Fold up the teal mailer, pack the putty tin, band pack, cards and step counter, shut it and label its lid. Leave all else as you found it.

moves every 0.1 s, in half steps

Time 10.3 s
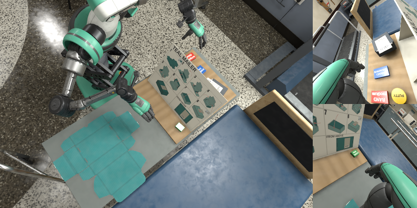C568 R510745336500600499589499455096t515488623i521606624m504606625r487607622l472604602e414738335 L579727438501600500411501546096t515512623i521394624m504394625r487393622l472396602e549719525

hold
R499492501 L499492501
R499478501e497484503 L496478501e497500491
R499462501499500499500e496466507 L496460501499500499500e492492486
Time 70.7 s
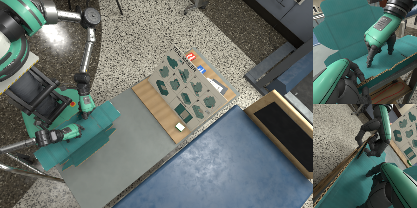C568 R422781309511599489571500571057t514497625i514596626m506544567r490541560l479540555e323724270 L428779337470591471446509584001t517466606i519446604m506454563r490457556l478458551e435718454

R496522498497500506500t501501500i501500500m500501498r499501499 L502502493501502501500t500501500i500499500m500500501
Rt501500500i501502499m500500501r499501501l501500500 L500502492501502501500t500502500i500498500m499500500
R496522498m500500503r500500502l500500502 L503500492501502501500t500503500i500497500m499500500
R497522497500500506500t502501501i502502500 L509500492t500503500
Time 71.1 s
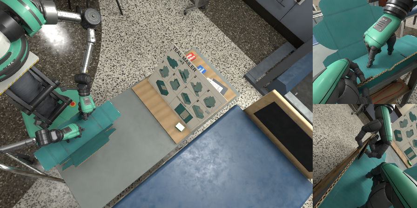C568 R422781309510599489571501571057t513497625i513594627m506544567r490542560l479540554e323724270 L428779336469591472447508584005t517469607i519444604m506454563r490457556l478458551e436717453

L510500493499500499500t500507499i498491501m501500502r500502502l500501501
Rt502502501i502501500 L512500495t499512499i497483503m501503505r500502504l500501503
Rt501505501i502497501m500500499r500500499l501500499 L514500498499500499500t497516500i496478503m501501505r500502507l501503504
Rt501510501i502491501m500500498r500501498l501500498 L514500498497500497500t497516501i498486502m500501508l501501505
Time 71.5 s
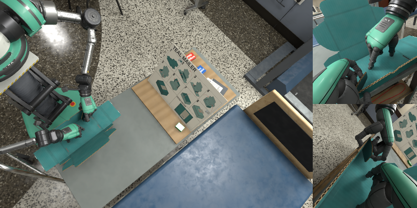C568 R422781309510599489571500571056t514498626i513595627m506544568r490541561l478540555e323724270 L430778335470591471447509584025t516481607i517427607m507456568r490459560l478460554e436717452

Rt501512501i502489501m500500497r500501497 L515500508499498496500t499508501i499494501r500500503
Rm500500497l500501498 L523496531500496492500t501500500r500500502l500500503
Rt502508501i502492501m500500497r499501498l500501498 L533494551503494489500t502496499m500500502r500500502
Rt502504501i502496501m500501498r499501498 L538492557503494489500r500500502l500500502
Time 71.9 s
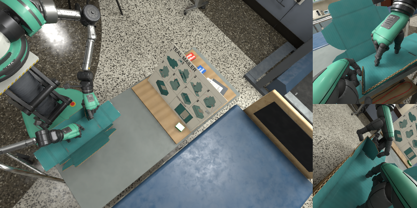C568 R422781310510599489571500571055t513500626i513594626m506544565r490542558l478541552e323724270 L435777342476593471446512583033t515487608i516421608m506456574r490459564l478461558e435715458

Rt502501500i502499501 L540488556503496492500r500500502
Rt502499500i502501500m500500501r500500501 L543480550t500499500l501500501
Rt502498500i502502500m500500503r500499502l500499502 L551482529498498504500
Rt502497500i502503500m500499504r500499503l501499503 L566494486491494517500
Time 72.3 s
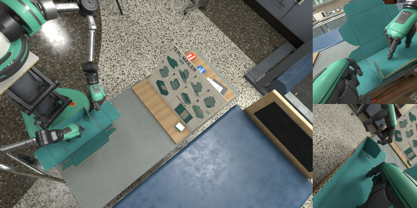C568 R422781309510599489571500571055t513500626i513594626m506544565r490542558l478541552e323724270 L444774352479593471444513582031t516485607i516421608m506456574r490459566l479461559e433707466

Rt502496499m500499504r500499503l501499503 L576506450486490526500e529502452
Rt502498499m500499504r500499503l501499503 L581510435483488529500
Rt502502500i502498500m500500502 L584508432483488529500
R494522497t502507501i502494501m500501499r500500499l500500499 L583508433483486529500
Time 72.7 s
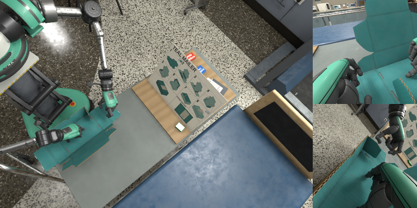C568 R422781309510599489571501571056t514498625i514595627m506543570r490541561l479540556e323724270 L459775339464583458436510576031t516485607i516421608m506456574r490459566l479461559e439709454

Rt501505501i501496501m500500497r500501497 L583508433483486529500
Rt501504501i501498500m500500497l500501498 L581512435483488529500
Rt501503501i501499500m500500497r500501498l500501498 L578512432483488529500
Ri502499500m500501498 L576512431483486529500
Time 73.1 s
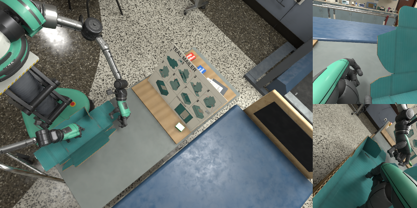C568 R422781310510599489571501571056t513498625i513594627m506544566r490542559l478540554e323724270 L477775325452568445428505569031t516485607i516421608m506456574r490459566l479461559e439721436

L554516432485488525500
Rt502505501i502497501 L500524432489492518500
Rt502507501i502495501m500500499r500500499l500501499 L461522449495494510500
Rm500500498r500501498 L454512491498498504500e496508528
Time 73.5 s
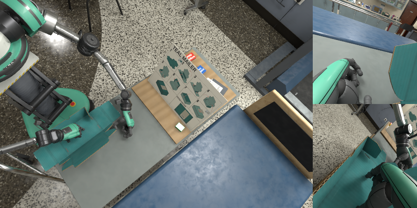C568 R422781309510599489571501571056t514498625i513593627m506545565r490542558l478541553e323724270 L479778311447556437424500565031t515485607i516421608m506456574r490459566l479461559e435728419

Rl500501499 L459502523497498503500e503502560
L463494536496500504500
L459486532494500505500t500501500
L455484522494500505500t500502501
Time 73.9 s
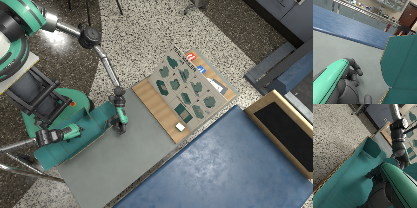C568 R422781310510599489571501571056t514498625i513593627m506545563r490543556l478542551e323724270 L471776317446553435423501564030t516484607i516421608m506456574r490459566l479461559e435728432

Rt502506501i502497501l501500499 L460486512495500507500
L477494505
hold
Ri502497501 L501502499t501501500
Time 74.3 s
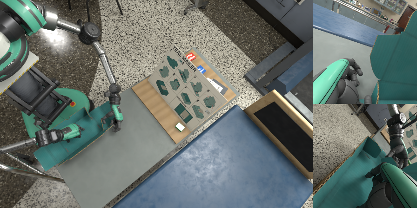C568 R422781309510599489571501571056t514498625i513594627m506545563r490543556l478542551e323724270 L465774319445550434423500564031t515485608i516421608m506456574r490459566l479461559e435728438

hold
Rt501504501i502497501 L496500496499502501500t501501499
R496524498l500500501 L482496486497502503500
L470494479496502504500
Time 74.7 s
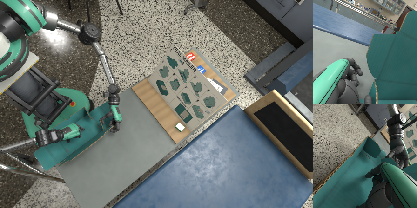C568 R422781309510599489571501571056t514498626i513594627m506544563r490543556l478542551e323724270 L462774317443549433424500565032t516486607i516421608m506456574r490459566l479461559e434728437

Rt502506501i502496501 L463496474
Rt502507501i502495501 L469498477499500501500
Rt502508501i502494501 L484500485
Rl500500499
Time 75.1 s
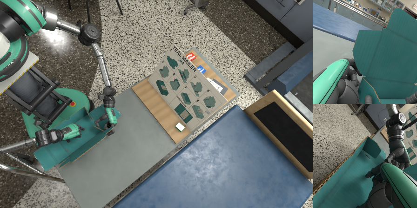C568 R422781309510599489571500571056t514498625i513594627m506544563r490543556l478542551e323724270 L457773314443547433424500565032t516486607i516421608m506456574r490459566l479461559e434729436

Rt502507501i502494501
Rt502504501i502497501
Rt502501500i502500500m500500501l501499501 L503506494t500495499i501505499
R497524497t502500500i502501500m500500502r500499502l501499502 L501514480t500494499
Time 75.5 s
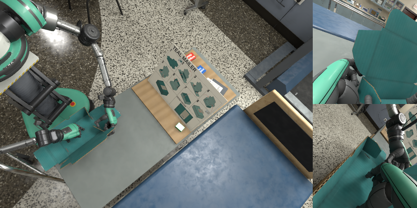C568 R422781309510599489571501570056t514498625i513593627m506544564r490543556l478541551e323724270 L457774313443547433424500565029t516484607i516424608m506456574r490459566l479461559e434729436

Rt502503500i502499500m500500503l501499503 L496518471500502500500
Rt501505501i501498500m500500501l500500501 L487512477t500495500i500505500
Rt501505501 L485506487
Rt501504501i502500500m500500499r500500499 L486504491t500499500i500505500
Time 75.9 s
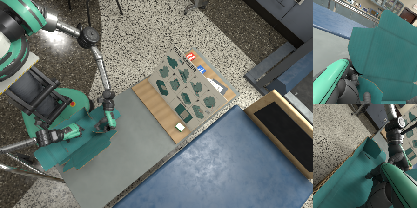C568 R422781310510599489571500571056t514497625i513591627m506544565r490542558l478541553e323724270 L456775310443547433424500565021t516479607i517429607m506456573r490459566l479461559e433731433

Ri502501500 Lt500503500i501505500
Rt501505501i502501500 L489506491i501505500
Rt501506501i502500500 L492506491i501505500
Li500505500
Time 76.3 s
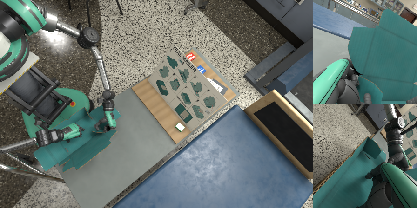C568 R422781310510599489571500571056t514497625i513591627m506544565r490542557l478541552e323724270 L456775310443547433424500565021t516482607i518434608m507456573r490459566l479461559e433731432

Rm500500499l501500499 L492506491i500505500
L492508491t500498500i500501500
Lt500494499i500503498m499500500r500500498l500500499
L492506491t500493499i501504498m500500499r500500497l500500498
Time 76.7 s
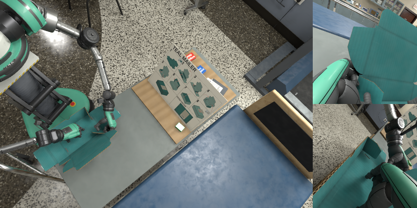C568 R422781310510599489571500571056t514497625i513591627m506544564r490542557l479541552e323724270 L456776310443547433424500565017t516478606i518436607m506456572r490459565l479461559e433731432

L492506491i501505498m500500498
L495504491t501496499i501506498r500500497l500499498
Lt501496499i501506498m500500499l500499498
Lt501495499i501506499
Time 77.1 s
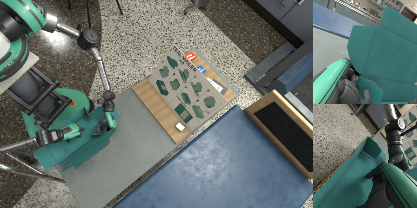C568 R422781310510599489571500571056t514497625i513592627m506544564r490542557l479541552e323724270 L456776309443547433424500565010t517473605i518441606m506456568r490459562l478460556e433731431

L495504494t500495499i501506499r500499498l501500498
Lt500495499i501507499m500500499
Lt500494499i501508498
Lt500494498i501508497r500500499l500499499
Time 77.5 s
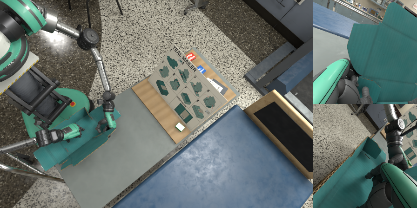C568 R422781310510599489571500571056t514497625i513592627m506544564r490542557l479541552e323724270 L456776309442547433424500565002t518468605i519445606m506456566r490459560l479460554e433731431

Lt500493498i501508497
L496502496t501493497i502510496r500500499
Lt500493497i502511495m500500499r500499499l500500499
Li502512494
Lt500492496i501512493r500499498
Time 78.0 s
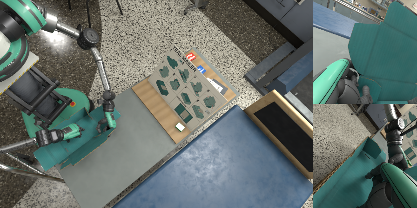C568 R422781310510599489571500570056t514497625i513592627m506544564r490542557l479541552e323724270 L456776309442547433424500565001t519466606i521445608m506456566r490458559l478459553e433731431

Li501513492m500499499
Lt500491495m500499499l500499499
hold
Lt501490494i503514491m500500499r500500499
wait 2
L496502493t500489494m500500499r500499499l500500499e487516498
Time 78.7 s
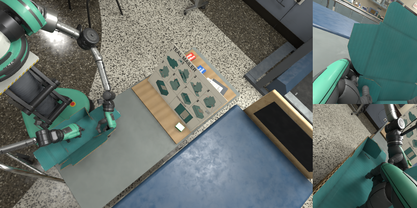C568 R422781310510599489571500570056t514497625i513592627m506544564r490542557l479541552e323724270 L456776309442547434425500566001t518466606i519445607m507455564r490458557l478458552e433731431

Le475532496
L496502493499500501500e468540494
Le464540490
Le458542487
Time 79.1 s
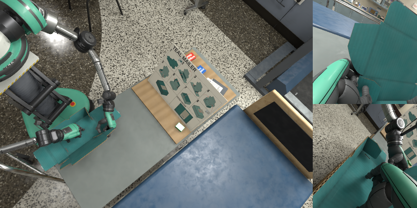C568 R422781309510599489571500570056t514497625i513592627m506544564r490542557l479541552e323724270 L455776309442547434425500566000t518466606i519445607m507455563r490457556l478458551e427738430

L498502491e454542482
Le453542478
Le449540473
L496502493e446538468
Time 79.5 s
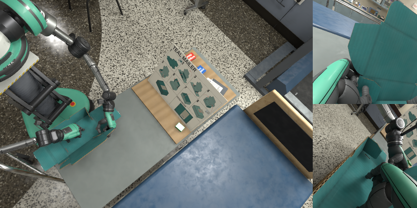C568 R422781309510599489571501570056t514497625i513591627m506544564r490542557l479541552e323724270 L456776309442547434425500566000t518466606i519445607m507455563r490457556l478458551e418746426

Le445534463
L498502491e445528458
Li503515490m500499499e461518466
hold
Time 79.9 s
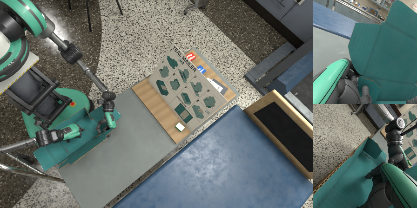C568 R422781309510599489571501570056t514497625i513591627m506544564r490542557l479541552e323724270 L455776309442547433425499566000t517466606i519445607m507455563r490457556l478458551e408752419

hold
hold
R497518500 L500502497
R497512500 L503502500e502500509
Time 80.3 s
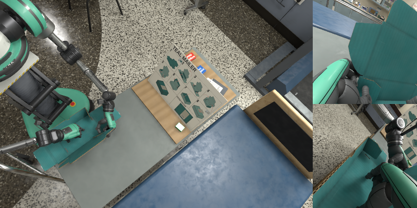C568 R422781309510599489571501570055t514498625i513591627m506544564r490542557l479541552e323724270 L455776309442547434425499566001t518466606i519446607m507454563r490457556l478458551e408752419

R497512500498494504500 L501502507499494499500e496504520
R497512500498488504500t501503501i503501500m500500501l500500501 L498502513500488497500
R494512500498482504500i502501500 L496502520501482499500
R493512501498480504500 L497504524500480500500
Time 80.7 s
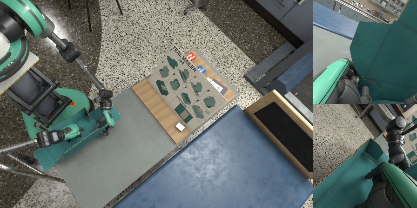C568 R422781309510599489565502576053t516500626i513591627m506544565r490542557l478541552e324724270 L454776311448547429419500559000t517466606i519448607m507454563r490457556l478458551e405753423

R493512501500482503500t499504500i503499500 L499506525500482500500
R493512501500484503500t499506500i503496500m500500499l500500499 L499506523500486500500
Rr500501499l500501499 L501506516500490500500
hold
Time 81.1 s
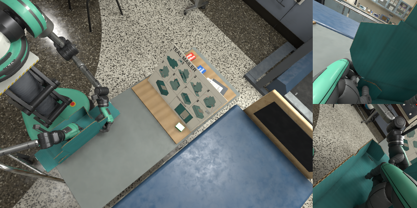C568 R422781310511599490558502581051t515502626i513591627m506544564r490543557l478542552e325723270 L454776315454547425414500552000t517466606i519448607m507454563r490457556l478458551e400755428

R497512497500498503500t500502500i502500500m500501499
Rt499500500i502502500
Rt500498500i502503499m500500501l501499501
Rt499496500i501505499m500499503r500499502l501499502 Lt502489493i502512492
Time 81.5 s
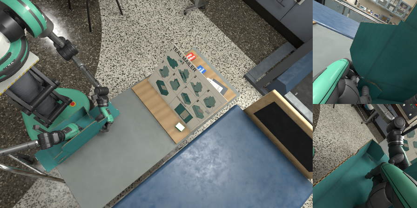C568 R422781310511599491558501582052t515501626i514591627m506545564r490543557l478541552e325723270 L454776315454547425414500552000t517466606i519448607m507454563r490457556l478458551e400756428

Ri501505499m500499504r500498503l501499503 L504504502
R497510497r500499503 L503502500
R499510499498494504500t500504500i501499500 L500502506500494500500
R499510499497488503500t501509501i502494501m500500499r500500499l500500499 L497502511499488501500
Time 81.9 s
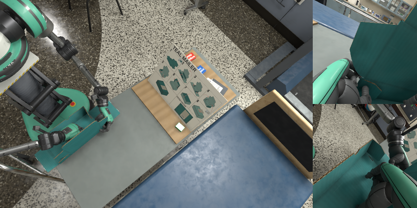C568 R422781310511599491555501583054t515499626i513592627m506544567r490542560l479541554e326723270 L454776315456547423413500549000t517465606i520448607m507454563r490457556l478458551e400756429

R497510500499484501500t500511501i502491501m500500497r499501498l500500498 L496502517500486500500t502490494i501510493
R496510498499484501500t500509501i502493501r499501497 L493502519500484500500t503489493i502512492
R496510496497486503500t500506500i502497500m500501498l500501498 L495502518500484500500
R496512496498488504500t500503500i501501500m500501498r500501498 L495502515500486500500t503485492i502515491
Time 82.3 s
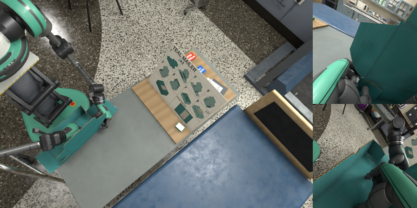C568 R421781310512599492546502589047t515505626i514588628m506545564r490543557l478541552e327723270 L453776318465547419408500540000t517465606i519448607m507454563r490457556l478458551e393758431

R496512496500492503500t500499500i501502500 L498502510
Rt500497500i501504499 L501502504499496501500
Rt500494499i501505499m500499501r500499501l501500501
Rt500493499i501505499m500499503r500499502l501499502
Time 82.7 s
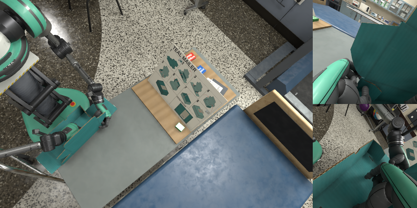C568 R421781310512599492544502590050t515502626i514590628m506545563r490543557l478542552e328723270 L453775319467547418407500538000t516466607i519448608m507454562r490457556l478458551e390758432

R499512496t500494499i501506499m500499504r500499503
R502510496t500497500l500499502 L504502499 B498500500
R506510495497500503500m500500503r500499502l500499502 L507502496 B496500500
R512510492i500503499 L512502492 B493500500
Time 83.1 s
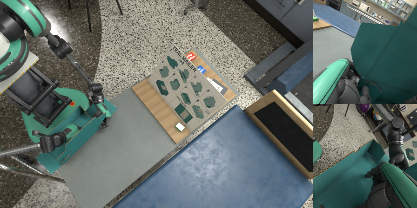C568 R421781309512599493544501590055t515498626i515593627m506544568r490541560l478540554e327723271 L453775319467547418407500538000t516466607i519448608m507454562r490457556l478458551e390758432

R516510491t500503500i500499500m500500501 L517502490 B490500500
R520510487t500507501i500496501m500500498r500501498l501501498 L520502487 B488500500
R523510484t500508501i500495501m500500497 L523504487 B487500500
R525510483t500505501i501497501m500500497r500501497 L525504486 B486500500
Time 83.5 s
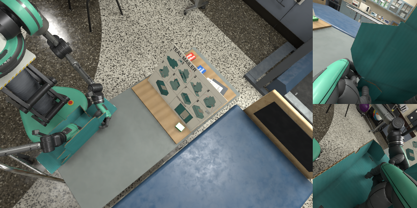C568 R421781309512599493544501590051t515502626i515592627m506544566r490542558l479541553e327724274 L453775319466547418407500538000t516466607i519448608m507454562r490457556l478458551e390757431

R526512481t500502500i500498500m500500497l500501498 L526504484 B485500500
R525512483m500501498r500501498 L526504484 B486500500
R522512483i500499500m500501498 L525504486 B487500500
R521512484t501501500i501500500 L522504488 B488500500
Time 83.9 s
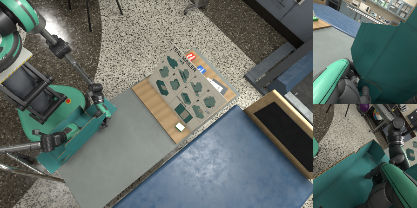C568 R421781310512599493544501590051t515502626i514590628m506545563r490543556l478542551e326724279 L453775319466547418407500538000t517466607i519448608m507454562r490457556l478458551e390756431

R516512485i501502500 L517504490 B490500500
R510512491t500499500i500503499m500500501r500500501 L513504494 B493500500
R505512493t500498500m500499502r500499501l500499501 L507504496
Rt500497500i501504499m500499503r500499502l500499502
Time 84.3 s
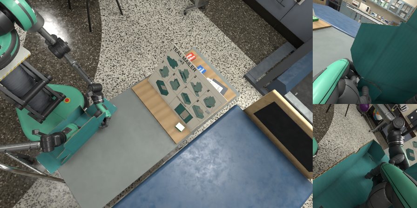C568 R421781310512599492544501590052t515501626i514591627m506544564r490542557l478541552e326724282 L453775319467547418407500538000t516466607i519448608m507454562r490457556l478458551e389755430

Ri501504499m500499503r500499502
Rt501501500i501502500
Rt500505500i500498500m500501500
Rt500506500i500497500m500501498r499501498l501501499 Lt504485491
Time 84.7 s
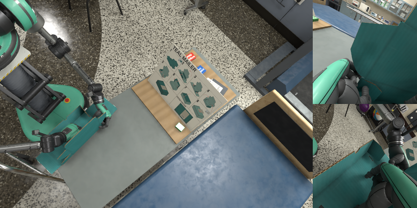C568 R421781309513599493544501590051t515502626i515592627m506544566r490542559l478541553e326724281 L453775319467547418407500538000t517466607i519448608m507454562r490457556l478458551e389755430

Rt500504500
Rt500499500i500499500m500500498l500501498
Rt500496500i500502500
Rt500495500i500503500m500500501r500499501l500499501
Rt500495499i500504499m500499503r500499503l501499503
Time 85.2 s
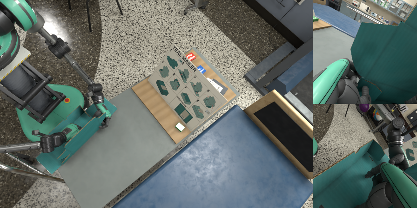C568 R421781309513599493544501590054t515500626i515593627m506545564r490542557l478542552e326724281 L453775319467547418407500538000t517466607i519448608m507454562r490457556l478458551e389755430

R501502501500500500500t501506500i501497500m500499504l501499503 L500502497500504500500t503491495i502509495
R500508503499500501500t501518500i501485501 L497504494500512500500t500499500i500501500e527490506
R499512501496500504500t502530499i502475500m500500499r500500499l500500499 L496506490500518500500t500501500i500499500
Rt502529499i502477499m500500497r500501498l500501498 L496508487500520500500t500502500i500498500
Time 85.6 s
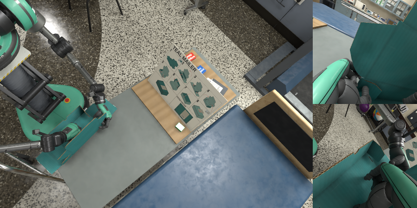C568 R422781310513599493543501590036t515512626i515583629m506544567r490542560l478541554e326724282 L453776319461547421411500545000t517466607i519447608m507454562r490457556l478458551e393753431

Rt502519498i502481498r500501497 L495506488500518500500t500503500i500498500
Rt501508498i502487496m500501498l500501498 L497500497t500503500i500498500
R495518491m500501498r500501498 L497500506t500508501i499490499m500501504r500501502l500500501
Rt500502499i502489496 L497500508t499513500i498483498m500502507r500502506l500500503
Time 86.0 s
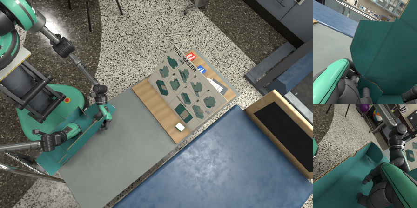C568 R422780310513599493543501590010t517532624i516569627m506545564r490543557l478542552e326724282 L451776318454547424414500552007t517471607i519442609m507455563r490457557l478458551e396752430

Rt500504497i502489496 L498500510t498519500i497479497m500502507r500501504l501501503
Rt500504496i501493497 L498498510t497516506i497481502m500501507r500503504l501502505
Rt500502497 Lt499513513i498484512r500502504l501501503
Ri500498499 Lt500514515i499487518m500500503r500501505l500500503
